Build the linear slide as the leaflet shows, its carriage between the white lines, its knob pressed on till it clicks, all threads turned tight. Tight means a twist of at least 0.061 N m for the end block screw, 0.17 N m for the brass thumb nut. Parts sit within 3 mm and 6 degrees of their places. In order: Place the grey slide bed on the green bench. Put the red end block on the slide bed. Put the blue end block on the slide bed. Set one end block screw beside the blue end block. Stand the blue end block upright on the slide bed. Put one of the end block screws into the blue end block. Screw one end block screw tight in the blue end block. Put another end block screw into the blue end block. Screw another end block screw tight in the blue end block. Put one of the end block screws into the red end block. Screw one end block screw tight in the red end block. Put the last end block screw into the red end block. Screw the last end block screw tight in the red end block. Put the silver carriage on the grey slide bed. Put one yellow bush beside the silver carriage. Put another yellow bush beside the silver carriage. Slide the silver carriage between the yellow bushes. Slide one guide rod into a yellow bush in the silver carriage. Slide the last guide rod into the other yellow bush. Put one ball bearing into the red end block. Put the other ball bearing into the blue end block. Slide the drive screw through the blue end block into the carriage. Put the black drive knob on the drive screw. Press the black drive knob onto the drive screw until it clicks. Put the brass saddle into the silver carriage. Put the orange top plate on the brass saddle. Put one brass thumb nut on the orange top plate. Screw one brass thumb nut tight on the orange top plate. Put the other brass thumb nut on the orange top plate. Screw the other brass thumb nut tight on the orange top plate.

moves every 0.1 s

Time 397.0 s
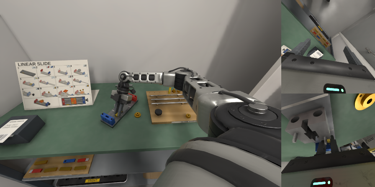C536 R467603342475587457586501450015e549547342 L389538253500600500427500431110e399490182 E457536

R502500503
R502500503
hold
R501500502
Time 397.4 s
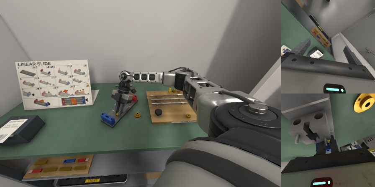C536 R468603343475587457587501450015e549547342 L389538253500600500427500431110e399490182 E457536

R501500502
hold
hold
hold
R500500500500500500512
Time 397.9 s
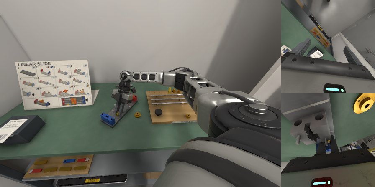C536 R468603344475587457586500450015e549547342 L389538253500600500427500431110e399490182 E457536

hold
hold
hold
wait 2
R499500498506500496503
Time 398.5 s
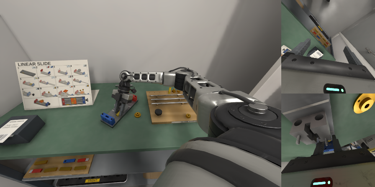C536 R468604344475587458586500450029e549547342 L389538253500600500427500431110e399490182 E457536

R498499496513500492500
R496500495517500490500
R496502494519500489500
R497503494520500488500
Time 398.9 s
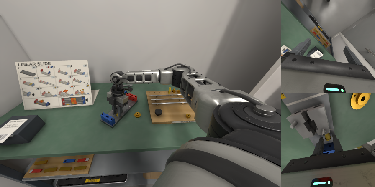C536 R467604341490598483586500450030e545544343 L389538253500600500427500431110e399490182 E457536

R497503494519500488500
R498504495517499490500
R498505497515499491500
R499504499509500494500
